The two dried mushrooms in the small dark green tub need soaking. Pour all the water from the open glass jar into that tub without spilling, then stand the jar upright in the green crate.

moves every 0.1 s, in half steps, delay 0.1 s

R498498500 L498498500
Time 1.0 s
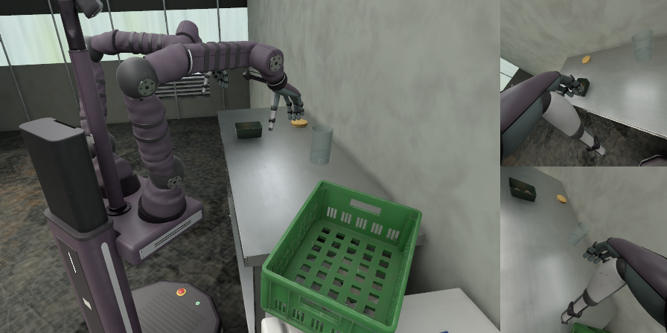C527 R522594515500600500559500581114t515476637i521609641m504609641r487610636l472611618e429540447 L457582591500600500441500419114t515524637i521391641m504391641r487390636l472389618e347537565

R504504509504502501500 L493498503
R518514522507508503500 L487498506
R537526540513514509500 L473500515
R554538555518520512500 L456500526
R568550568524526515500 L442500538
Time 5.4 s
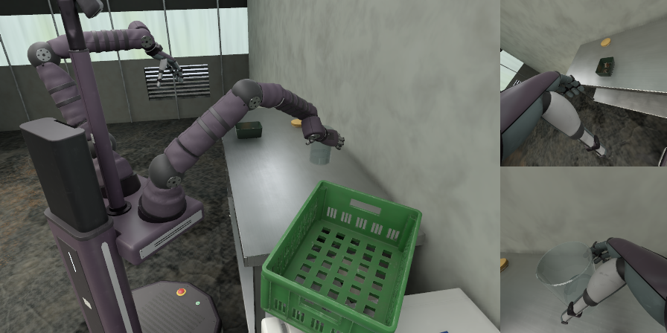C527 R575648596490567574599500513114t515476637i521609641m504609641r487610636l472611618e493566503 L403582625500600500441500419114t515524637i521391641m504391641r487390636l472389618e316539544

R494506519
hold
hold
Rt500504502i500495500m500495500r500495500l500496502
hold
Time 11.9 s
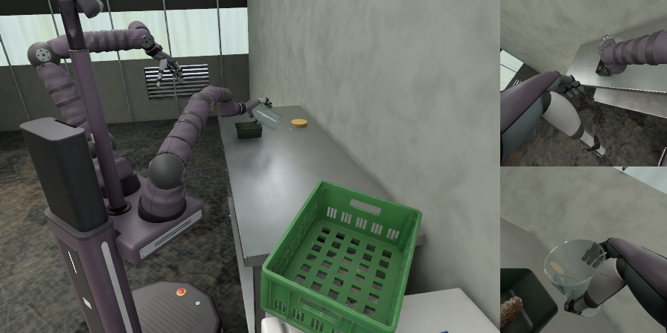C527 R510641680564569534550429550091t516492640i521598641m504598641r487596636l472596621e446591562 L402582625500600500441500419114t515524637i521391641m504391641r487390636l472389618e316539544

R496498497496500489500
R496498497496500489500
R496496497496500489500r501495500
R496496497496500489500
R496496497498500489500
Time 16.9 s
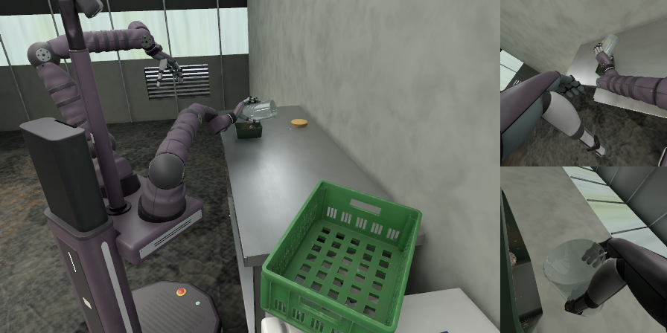C527 R503639682595522523501427568091t515492640i521598641m504599641r488597636l472596621e432608568 L402582625500600500441500419114t515524637i521391641m504391641r487390636l472389618e316539544

hold
hold
hold
hold
hold
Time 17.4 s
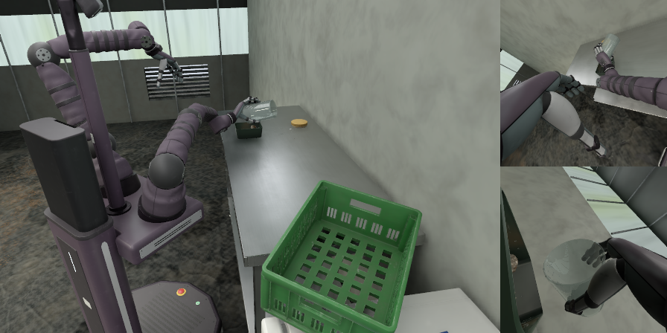C527 R503639682595522523501427568091t515492640i521598641m504599641r488597636l472596621e432608568 L402582625500600500441500419114t515524637i521391641m504391641r487390636l472389618e316539544

hold
hold
hold
hold
hold
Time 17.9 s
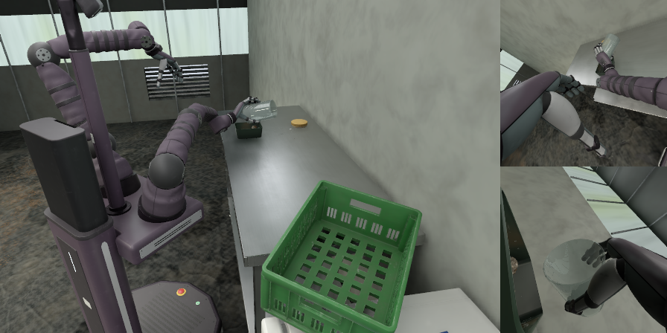C527 R503639682595522523501427568091t515492640i521598641m504599641r488597636l472596621e432608568 L402582625500600500441500419114t515524637i521391641m504391641r487390636l472389618e316539544

hold
hold
hold
hold
Rt499533500
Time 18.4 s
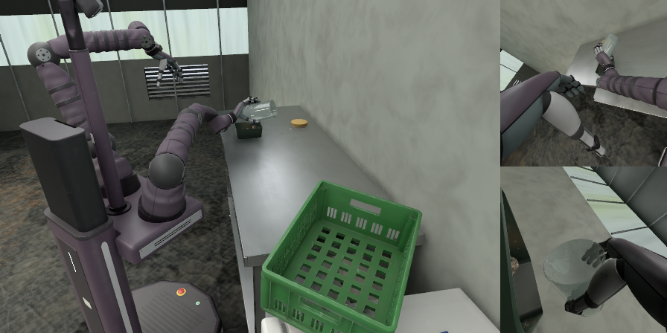C527 R503639682595522523501427568091t515492640i521598641m504599641r488597636l472596621e432608568 L402582625500600500441500419114t515524637i521391641m504391641r487390636l472389618e316539544

hold
hold
hold
hold
hold
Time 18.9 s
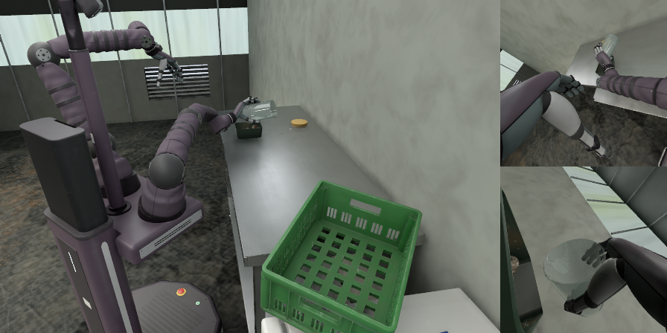C527 R503639682595522523501427568091t517492640i521598641m504599641r488597636l472596621e432608568 L402582625500600500441500419114t515524637i521391641m504391641r487390636l472389618e316539544

hold
hold
hold
hold
hold
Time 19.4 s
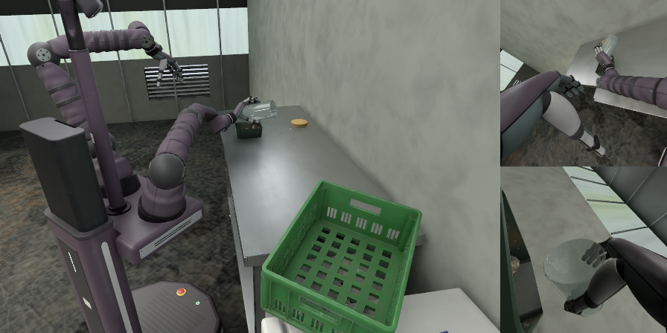C527 R503639682595522523501427568091t517492640i521598641m504599641r488597636l472596621e432608568 L402582625500600500441500419114t515524637i521391641m504391641r487390636l472389618e316539544

Rt496533500i499481500
hold
hold
hold
hold
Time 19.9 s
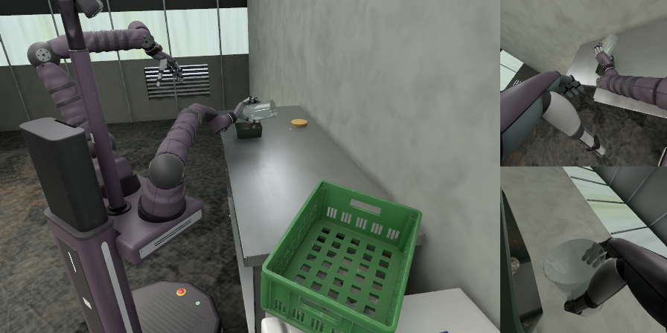C527 R503639682595522523501427568091t516492640i522598641m504599641r488597636l472596621e432608568 L402582625500600500441500419114t515524637i521391641m504391641r487390636l472389618e316539544

hold
hold
hold
hold
hold
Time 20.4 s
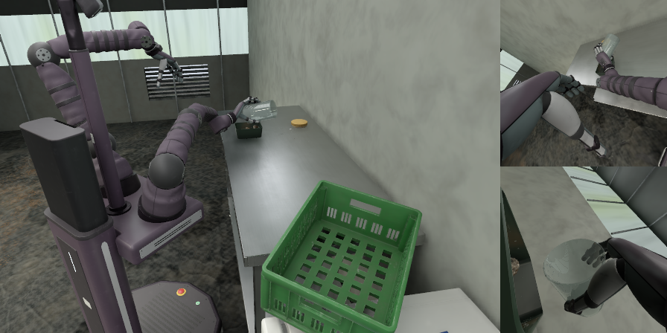C527 R503639682595522523501427568091t516492640i522598641m504599641r488597636l472596621e432608568 L402582625500600500441500419114t515524637i521391641m504391641r487390636l472389618e316539544

hold
hold
hold
hold
hold
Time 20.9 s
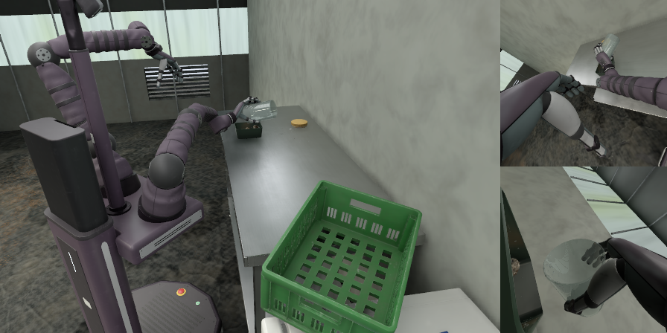C527 R503639682595522523501427568091t516492640i522598641m504599641r488597636l472596621e432608568 L402582625500600500441500419114t515524637i521391641m504391641r487390636l472389618e316539544

hold
hold
hold
R503480494503500507500
R503464493506500513500
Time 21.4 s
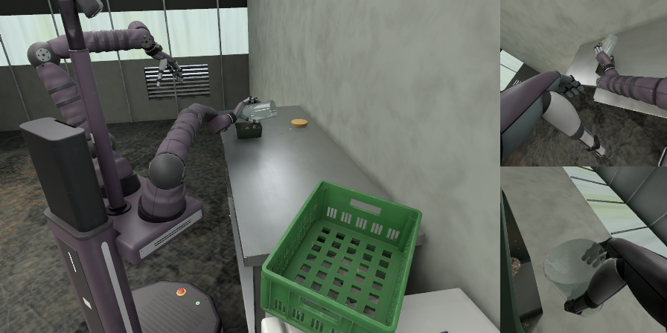C527 R503639682595522523501427568091t516492640i522598641m504599641r488597636l472596621e432608568 L402582625500600500441500419114t515524637i521391641m504391641r487390636l472389618e316539544

R509444487510500524500
R512436482514500533500
R521428467517504540500
R532424451516508542500
R547428428517514540500e532392451
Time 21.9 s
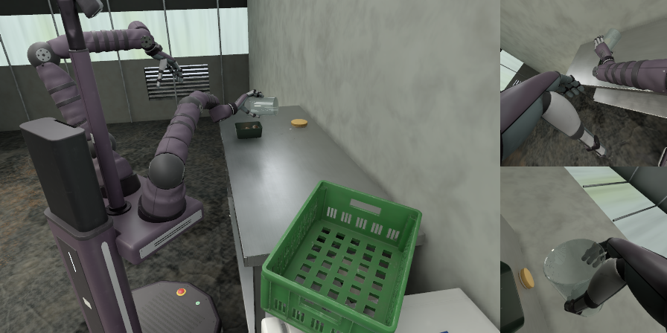C527 R505629679588540524517423562091t516492640i522598641m504599641r488597636l472596621e434595565 L402582625500600500441500419114t515524637i521391641m504391641r487390636l472389618e316539544

R562438404517518538500t495533500e533394445
R571454389516522534500
R572462382515526529500
R573468378515530527500
R571470377515534525500
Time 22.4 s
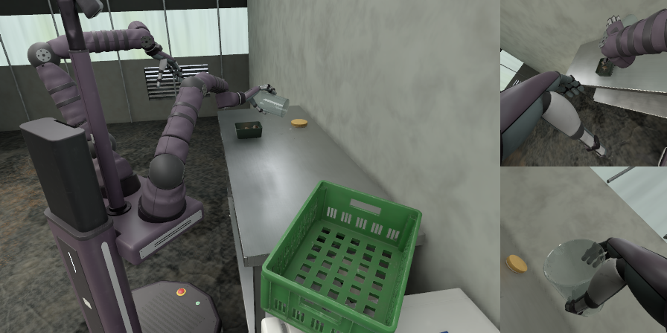C527 R517620661579557520542424550091t515492640i522598641m504599641r488597636l472596621e442573554 L402582625500600500441500419114t515524637i521391641m504391641r487390636l472389618e316539544

R569472377516538523500
R564472380518540522500
R562472382519540520500t498532500
R560472383519542520500
R558472383519542518500
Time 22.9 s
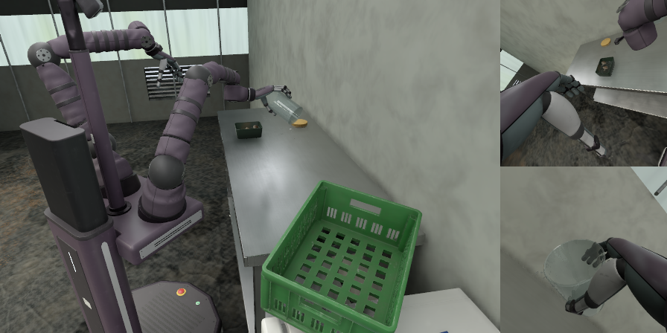C527 R532615634571570507567430523091t514492640i522598641m504599641r488597636l472596621e449562542 L402582625500600500441500419114t515524637i521391641m504391641r487390636l472389618e316539544

R556474381519542516500
R554474380522540514500
R552474378522540514500t499532500i498481500e522470449
R550472377524540513500e520470449
R547474377524540511500
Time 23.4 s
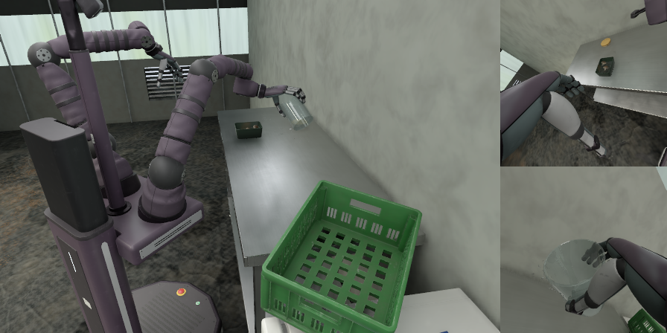C527 R543610609563578499578437491091t515492640i521598641m504599641r488597636l472596621e456555531 L402582625500600500441500419114t515524637i521391641m504391641r487390636l472389618e316539544

R545474374524542511500
R543474374525542509500
R541474374525540507500
R539474373526540505500t500532500
R537474373526540503500
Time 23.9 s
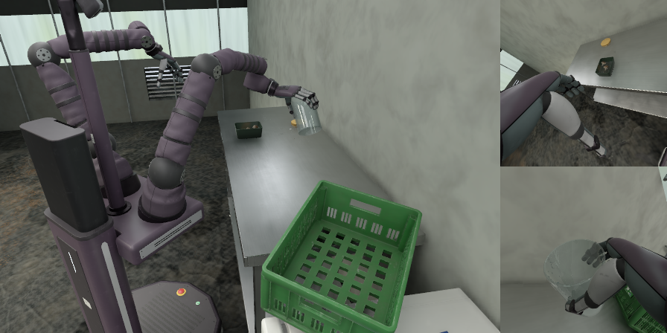C527 R553606583556582497574448458091t515492640i521598641m504599641r487597636l472596621e460549519 L403582625500600500441500419114t515524637i521391641m504391641r487390636l472389618e316539544

R535474372528542501500
R531476372526542501500
R529476373527540499500
R527476371527540497500
R525474370527540495500
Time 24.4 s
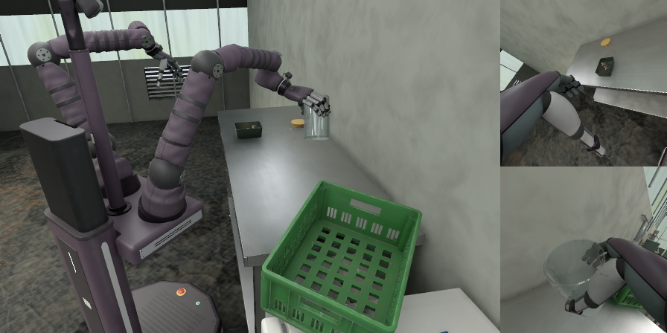C527 R560602557555584497558460429091t515492640i521598641m504599641r487597636l472596621e463544505 L403582625500600500441500419114t515524637i521391641m504391641r487390636l472389618e316539544

R521474370525540495500
R518476369526540493500
R518478369524540490500
R516478369524540490500
R511480370525540489500
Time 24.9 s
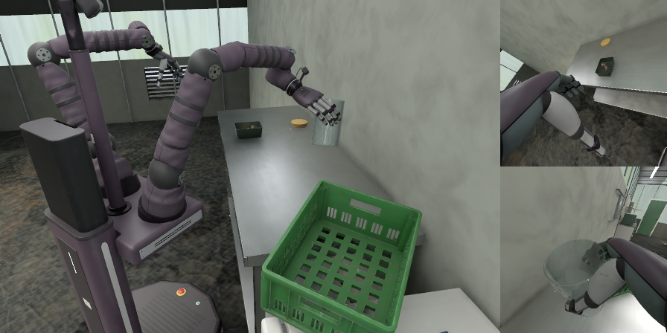C527 R566597530558581497532474409091t515492640i521598641m504599641r487597636l472596621e463541491 L403582625500600500441500419114t515524637i521391641m504391641r487390636l472389618e316539544

R509484369525540487500
R507488371523540486500
R505492369523542486500
R503494370522540484500
R501496370522540484500
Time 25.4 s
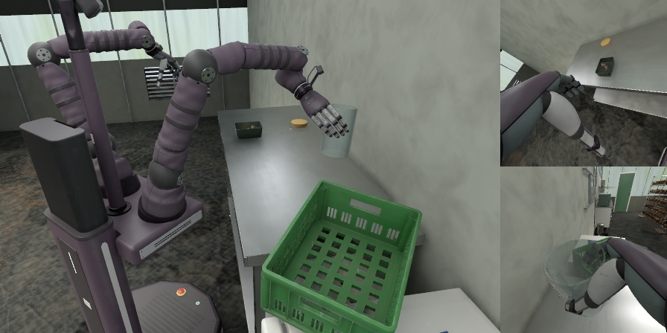C527 R569595503564576494503490401091t515492640i521598641m504599641r487597636l472596621e462540478 L403582625500600500441500419114t515524637i521391641m504391641r487390636l472389618e317539544

R499496367519542485500
R498496365516542489500
R499496361513544494500
R497496361510544500500
R495494360510544502500t501532500m500489499
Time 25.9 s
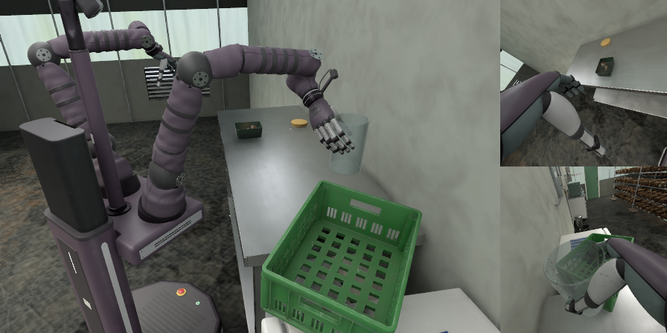C527 R570595474567572483472503404091t515492640i521598641m504599641r487597636l472596621e460540469 L403582625500600500441500419114t515524637i521391641m504391641r487390636l472389618e317539544

R492494362509542504500
R490494362509542506500
R488494361507540505500
R484494362507538505500
R482494362507534505500
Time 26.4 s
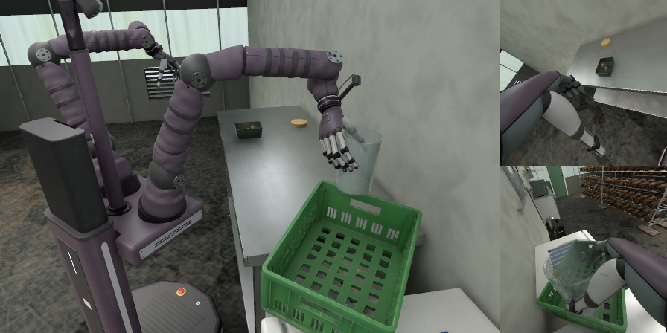C527 R569595447558576470447507416091t515492640i521599641m503599641r487597636l472596621e462541468 L403582625500600500441500419114t515524637i521391641m504391641r487390636l472389618e317539544

R480494362506528503500
R480498362506524503500
R477506365504520503500
R478514375502518502500e524510505
R479522398500512502500
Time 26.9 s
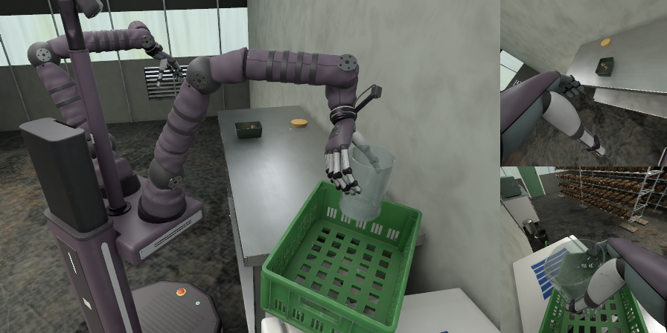C527 R565596415548579462429509430091t515492640i521599641m503599641r487597636l472596621e466543468 L403582625500600500441500419114t515524637i521391641m504391641r487390636l472389618e317539544

R484524426498508500500
R488516457
R492508480500502500500
hold
hold
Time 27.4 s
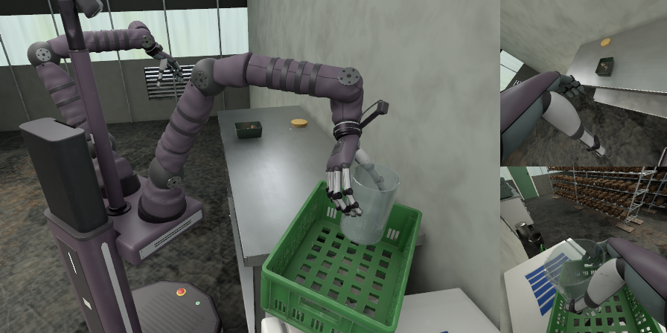C527 R563600403546579460426508433091t515492640i521599641m503599641r487597636l472596621e469545468 L403582625500600500441500419114t515524637i521391641m504391641r487390636l472389618e317539544

hold
hold
R496494501
R495494503
R493494505
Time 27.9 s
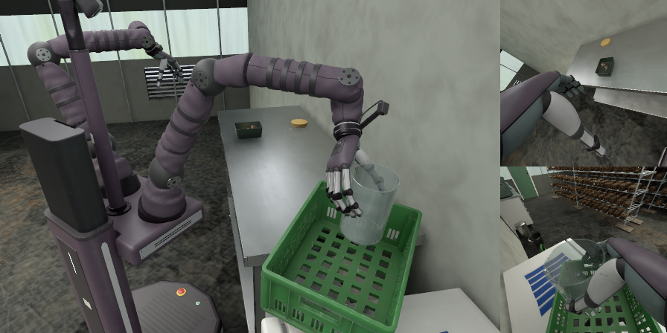C527 R562600403545579460426508433091t515492640i521599641m503599641r487597636l472596621e470545468 L403582625500600500441500419114t515524637i521391641m504391641r487390636l472389618e317539544

R493494505
R493494505
hold
hold
hold
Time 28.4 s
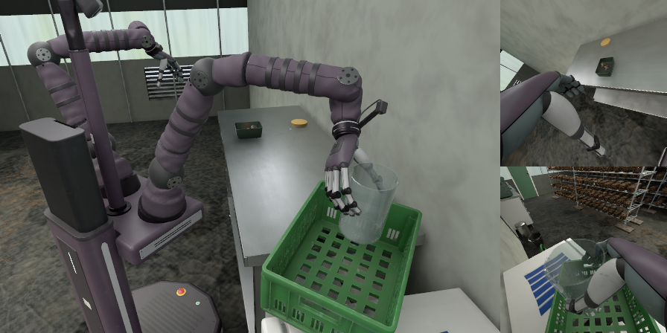C527 R562600403545579460426508433091t515492640i521599641m503599641r487597636l472596621e469544468 L403582625500600500441500419114t515524637i521391641m504391641r487390636l472389618e317539544

R496516501
R496542501
R495574503t499531500m501489499
R495598503498500500500
R495614503498502502500
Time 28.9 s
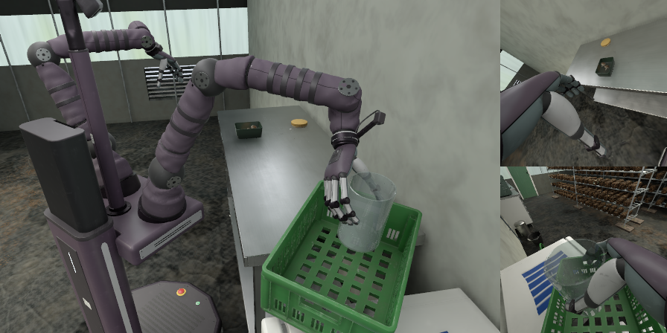C527 R562606403545579460426508433091t515492640i521599641m503599641r487597636l472596621e470545468 L403582625500600500441500419114t515524637i521391641m504391641r487390636l472389618e317539544

R496624501
R496628501
R494628501e555536531
R494616501
R494598501
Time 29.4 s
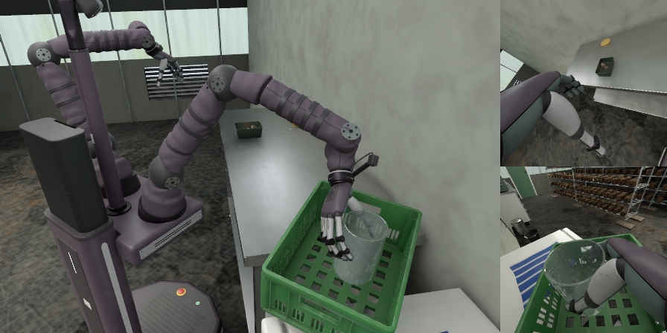C527 R562635404545579458426507434091t515492640i521599641m504599641r487597636l472596621e479550473 L403582625500600500441500419114t515524637i521391641m504391641r487390636l472389618e317539544

R494574499
R494556499
R494538499
R496528499
R496520499
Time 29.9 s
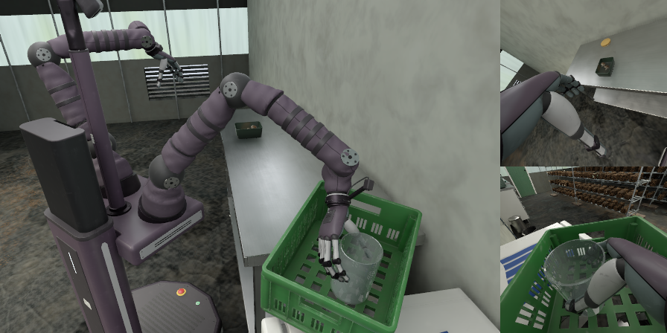C527 R561650403545579458426507434091t515492640i521599641m504599641r487597636l472596621e486556477 L403582625500600500441500419114t515524637i521391641m504391641r487390636l472389618e317539544

R496516499
hold
hold
hold
hold
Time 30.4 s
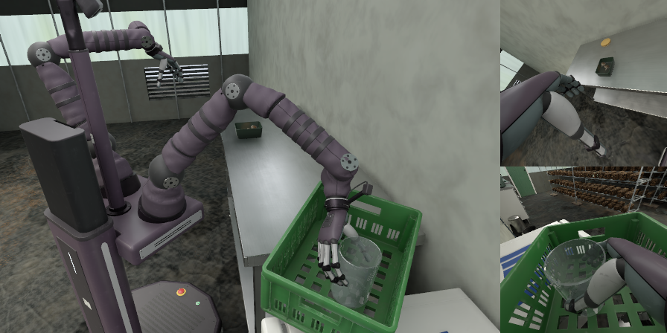C527 R561653403545579458426507434091t516492640i521599641m504599641r487597636l472596621e488557477 L403582625500600500441500419114t515524637i521391641m504391641r487390636l472389618e317539544

hold
hold
hold
hold
hold
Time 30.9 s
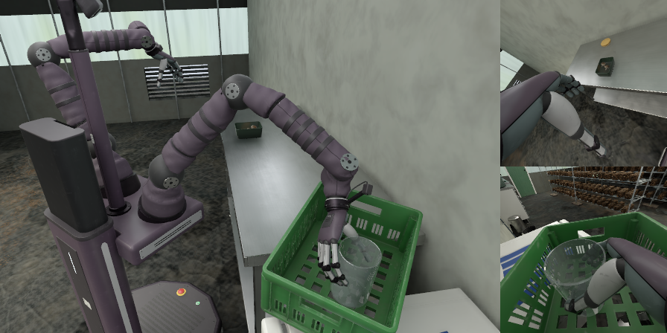C527 R561652403545579458425507434091t516492640i521599641m504599641r487597636l472596621e488557477 L403582625500600500441500419114t515524637i521391641m504391641r487390636l472389618e317539544

hold
hold
hold
hold
hold
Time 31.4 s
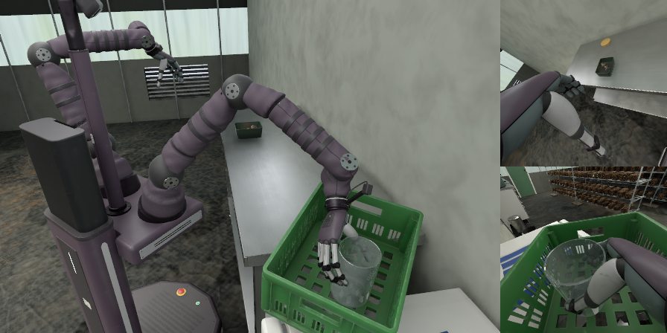C527 R561652403545579458425507434091t516492640i521599641m504599641r487597636l472596621e488557477 L403582625500600500441500419114t515524637i521391641m504391641r487390636l472389618e317539544

R498504500t498527501i499484500m501491500r500495501
Rt499511501i500493500m500496500r500498500
Rt500499500i500501500m500501500r500501500l500501500
R498502502t500497500i500503500m500503500r500503500l500503500
Rt499498501i499504500m500505500r500505500l500503500
